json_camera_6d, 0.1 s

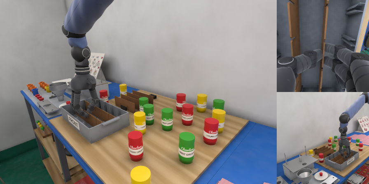R -237 91 759, 0 96 27, -74 18 -65, 0, tips 0 -10 176, 15 10 177, -15 10 178. Base. Camera 388, -5 -95 -32
{"arm": {"position": [-0.237, 0.091, 0.759], "rotation": [0.677, 0.202, -0.707, -0.736, 0.185, -0.652], "gripper": 0.000, "thumb": [0.000, -0.010, 0.176], "index": [0.015, 0.010, 0.177], "middle": [-0.015, 0.010, 0.178]}, "base": [0.000, 0.000, 0.000]}

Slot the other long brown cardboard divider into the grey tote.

{"arm": {"position": [-0.237, 0.092, 0.759], "rotation": [0.677, 0.203, -0.707, -0.736, 0.186, -0.651], "gripper": 0.000, "thumb": [0.000, -0.009, 0.175], "index": [0.015, 0.009, 0.177], "middle": [-0.015, 0.009, 0.177]}, "base": [0.000, 0.000, 0.000]}
